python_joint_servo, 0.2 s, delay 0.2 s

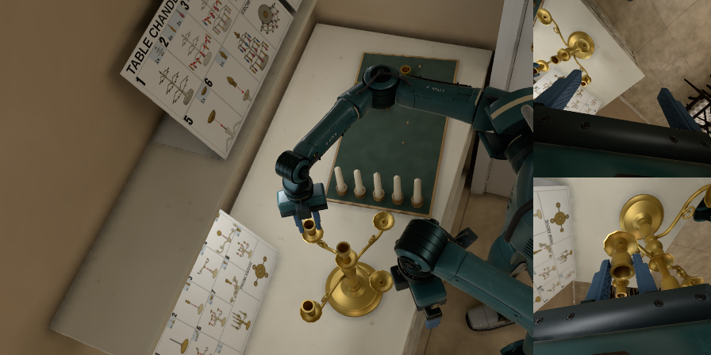R joints 93 39 -86 76 -78 86 133, 559 -196 295, 3 25 -97, -99 11 0, 31. L joints 153 21 -120 78 -35 102 -133, 398 122 582, 0 0 -100, 0 100 0, 110. Torso joints 495. Base. Camera 525 443 1626, 7 -52 -85, -95 22 -21
right.servo_j([1.626, 0.688, -1.509, 1.324, -1.365, 1.499, 2.324])
right.gripper.move(0.031)
left.servo_j([2.672, 0.373, -2.101, 1.369, -0.604, 1.789, -2.320])
left.gripper.move(0.110)
torso.move(0.495)
base.move(0.000, 0.000, 0.000)

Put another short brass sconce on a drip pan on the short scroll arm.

right.servo_j([1.611, 0.691, -1.513, 1.329, -1.373, 1.484, 2.322])
right.gripper.move(0.000)
